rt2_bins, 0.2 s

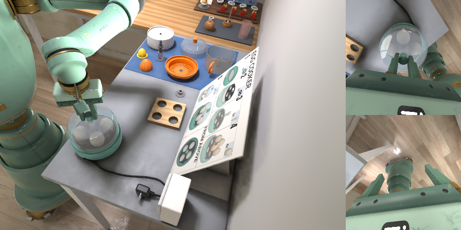R 385 -144 956, 0 0 -100, 0 -100 0, 110. L 414 207 1003, 0 1 -100, -51 -86 -1, 24. Base. Camera 850 106 1517, -43 45 -78, 66 74 7

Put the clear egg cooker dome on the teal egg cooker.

0 128 128 128 128 128 128 0 128 128 128 128 129 128 160 128 128 128
